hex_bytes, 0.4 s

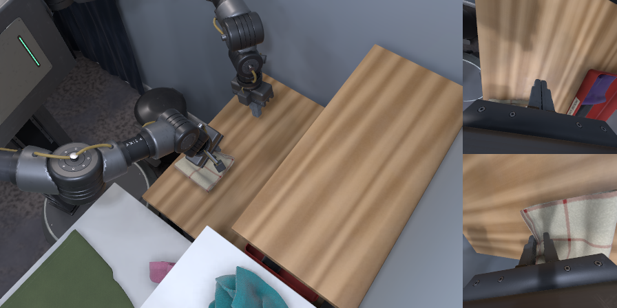R -78 1014 543, 23 92 30, -56 38 -73, 15. L 49 934 633, 16 98 -12, 78 -20 -59, 0. Base. Camera 1842, -2 88 47, 100 3 0

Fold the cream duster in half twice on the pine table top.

7FA7968328717F0809D6C800800800800800800F48800800800
